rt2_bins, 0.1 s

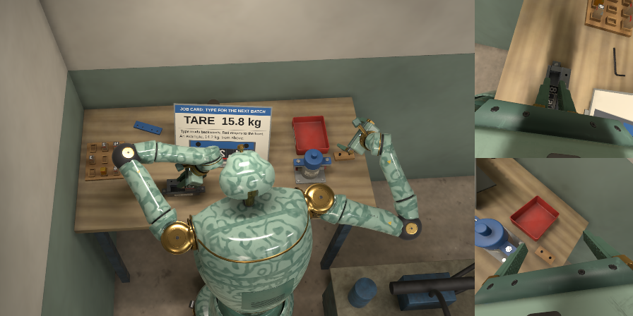R 351 -471 196, 71 9 -70, 51 -75 42, 110. L 381 177 83, 12 55 -83, 98 -21 0, 16. Base. Camera -527 264 1841, 47 -16 -87, -28 -96 2

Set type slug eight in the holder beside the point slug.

0 128 128 128 128 128 128 0 128 128 122 128 128 128 236 128 128 128
